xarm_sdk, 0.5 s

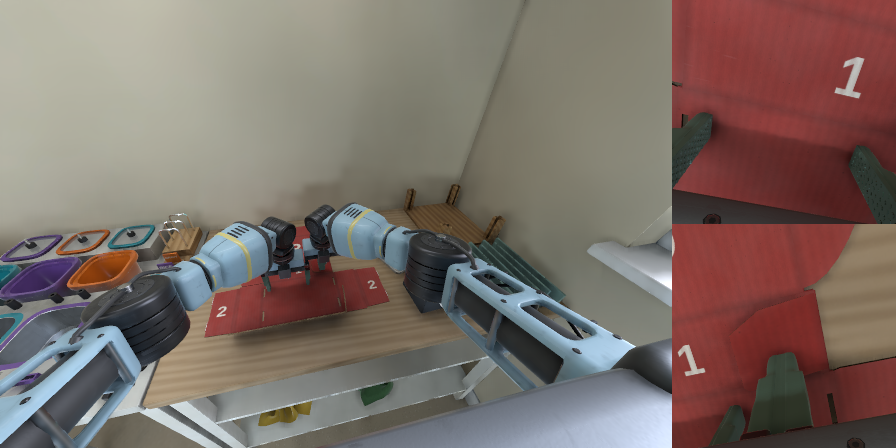R 609 -68 887, 14 2 -99, 2 -100 -2, 0. L 566 44 875, 0 0 -100, 2 -100 0, 109. Base. Camera 100 -17 1450, 78 -15 -61, -19 -98 0
right.set_servo_cartesian([608.6, -68.4, 887.0, -179.1, -8.2, 0.9])
right.set_gripper_position(0)
left.set_servo_cartesian([566.1, 43.9, 874.7, -179.9, -0.1, 0.9])
left.set_gripper_position(844)
base.move(0.0, 0.0, 0.0)

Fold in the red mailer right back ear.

right.set_servo_cartesian([585.9, -102.3, 925.1, -179.9, -9.8, 1.0])
left.set_servo_cartesian([564.9, 45.0, 855.7, -179.6, 0.3, 0.5])
left.set_gripper_position(850)
